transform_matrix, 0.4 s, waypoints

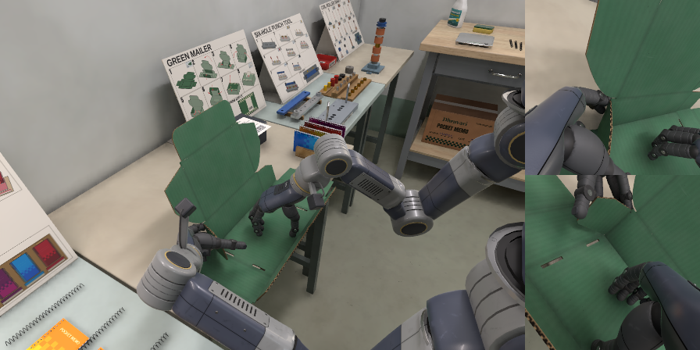R 482 0 819, -4 -2 -100, 92 38 -4, 62, tips 15 9 124, 21 86 126, 4 85 125, -13 86 122, -28 88 110. L 554 114 858, -26 -83 -49, -95 14 28, 96, tips 15 13 123, 28 -104 124, 6 -106 125, -10 -40 66, -21 -39 59. Base. Camera 211 515 1402, 42 -69 -59, -86 -52 0
right matrix: -0.383 0.923 -0.035 0.482 0.924 0.383 -0.017 0.000 -0.002 -0.039 -0.999 0.819; gripper: 0.062; thumb: 0.015 0.009 0.124; index: 0.021 0.086 0.126; middle: 0.004 0.085 0.125; ring: -0.013 0.086 0.122; little: -0.028 0.088 0.110
left matrix: 0.164 -0.951 -0.263 0.554 -0.536 0.138 -0.833 0.114 0.828 0.278 -0.487 0.858; gripper: 0.096; thumb: 0.015 0.013 0.123; index: 0.028 -0.104 0.124; middle: 0.006 -0.106 0.125; ring: -0.010 -0.040 0.066; little: -0.021 -0.039 0.059
base: 0.000 0.000 0.000

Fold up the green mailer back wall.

right matrix: -0.387 0.920 -0.065 0.480 0.922 0.386 -0.029 0.000 -0.001 -0.071 -0.998 0.810; gripper: 0.065; thumb: 0.015 0.009 0.125; index: 0.022 0.086 0.126; middle: 0.004 0.092 0.126; ring: -0.012 0.085 0.122; little: -0.028 0.087 0.109
left matrix: -0.064 -0.989 -0.134 0.533 -0.550 0.148 -0.822 0.110 0.832 0.021 -0.554 0.841; index: 0.026 -0.096 0.126; middle: 0.006 -0.105 0.125; little: -0.021 -0.039 0.060
